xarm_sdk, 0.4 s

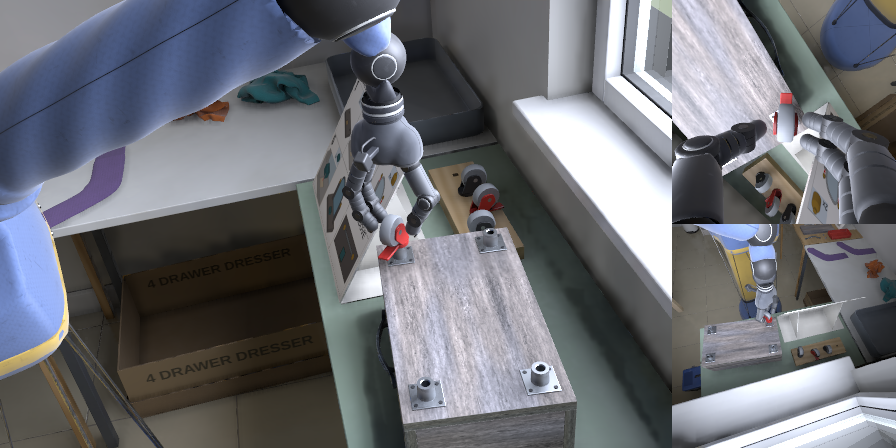R 673 -200 978, -3 -3 -100, -55 84 -1, 43, tips 0 -33 177, 15 32 178, -15 32 178. Camera 279 -1084 1657, 26 78 -57, 90 -41 -14
arm.set_servo_cartesian([673.0, -200.3, 977.7, -179.6, -2.5, -146.8])
arm.set_gripper_position(238)
arm.move_thumb(0.0, -33.2, 176.6)
arm.move_index(15.2, 31.9, 178.3)
arm.move_middle(-15.2, 32.0, 178.4)

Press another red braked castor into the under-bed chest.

arm.set_servo_cartesian([704.0, -181.1, 1061.4, -179.6, -2.6, -150.1])
arm.set_gripper_position(236)
arm.move_thumb(0.0, -33.2, 176.7)
arm.move_index(15.2, 32.1, 178.2)
arm.move_middle(-15.2, 31.7, 178.4)
